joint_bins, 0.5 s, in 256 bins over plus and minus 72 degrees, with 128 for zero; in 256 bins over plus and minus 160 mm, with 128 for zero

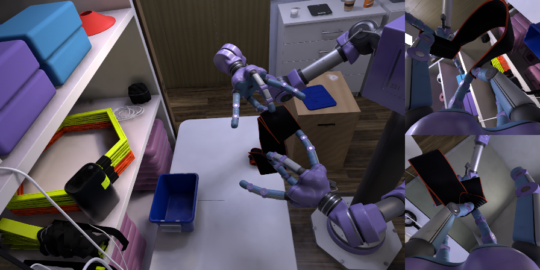R joints 45 28 95 141 -113 -3, 614 -177 584, 13 96 -23, 3 23 97, 1, tips 0 -9 179, 116 0 177, -2 12 181, -126 0 173. L joints 44 -7 74 115 -103 -17, 698 -73 504, 4 -100 2, -21 -3 -98, 0, tips 0 10 180, 116 0 177, 0 -9 180, -115 0 177. Camera 1078 303 1140, -30 -66 -69, -83 54 -15

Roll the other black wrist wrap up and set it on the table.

108 126 121 133 122 104 0 128 128 128 128 128 128 128 128 128 128 128 128 136 129 130 126 115 43 0 128 128 128 128 128 128 128 128 128 128 128 128
